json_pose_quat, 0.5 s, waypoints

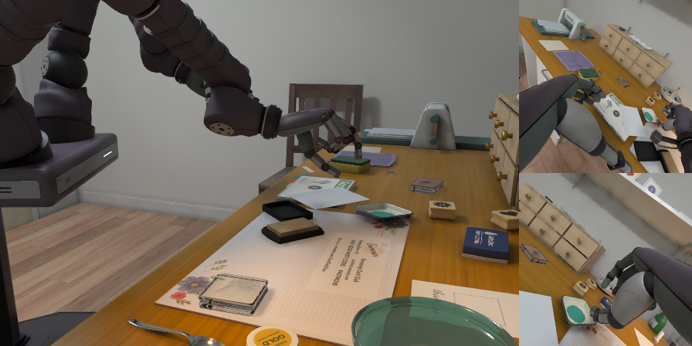R 751 -213 108, 66 -9 -75, 75 -2 66, 20, tips 15 16 140, 15 68 141, 7 35 80, -9 33 70, -22 32 62. L 527 0 195, 46 -71 -53, -78 -61 13, 114, tips 15 24 137, 21 -109 141, 4 -109 141, -13 -110 136, -28 -111 118. Camera 585 -1088 307, 0 97 -24, 100 0 -1
{"right": {"position": [0.751, -0.213, 0.108], "rotation": [0.275, 0.679, 0.644, 0.222], "gripper": 0.020, "thumb": [0.015, 0.016, 0.140], "index": [0.015, 0.068, 0.141], "middle": [0.007, 0.035, 0.080], "ring": [-0.009, 0.033, 0.070], "little": [-0.022, 0.032, 0.062]}, "left": {"position": [0.527, 0.000, 0.195], "rotation": [0.263, 0.800, -0.356, 0.405], "gripper": 0.114, "thumb": [0.015, 0.024, 0.137], "index": [0.021, -0.109, 0.141], "middle": [0.004, -0.109, 0.141], "ring": [-0.013, -0.110, 0.136], "little": [-0.028, -0.111, 0.118]}}

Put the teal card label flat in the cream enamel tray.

{"right": {"position": [0.728, -0.211, 0.134], "rotation": [0.274, 0.679, 0.644, 0.221], "gripper": 0.022, "thumb": [0.015, 0.015, 0.140], "index": [0.014, 0.069, 0.141], "middle": [0.007, 0.035, 0.079], "ring": [-0.009, 0.033, 0.069]}, "left": {"rotation": [0.262, 0.800, -0.356, 0.406]}}
